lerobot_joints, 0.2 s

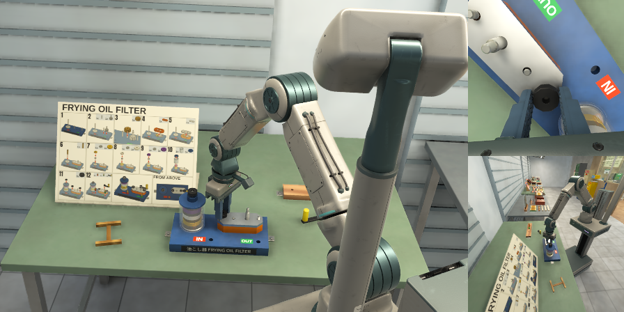R joints -4 46 4 96 -4 38 -21, 598 61 85, -1 0 -100, -51 86 1, 28. Torso joints 599. Base. Camera -513 563 1060, 76 -36 -54, -41 -91 4
{"j1.pos": -3.7, "j2.pos": 46.5, "j3.pos": 3.8, "j4.pos": 96.2, "j5.pos": -4.3, "j6.pos": 38.0, "j7.pos": -20.9, "grip.pos": 26, "t1.pos": 598.9, "forward.pos": 0.0, "left.pos": 0.0, "turn_left.pos": 0.0}

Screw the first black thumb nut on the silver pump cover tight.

{"j1.pos": -3.7, "j2.pos": 46.5, "j3.pos": 3.8, "j4.pos": 96.2, "j5.pos": -4.2, "j6.pos": 38.0, "j7.pos": -20.9, "grip.pos": 39, "t1.pos": 598.9, "forward.pos": 0.0, "left.pos": 0.0, "turn_left.pos": 0.0}
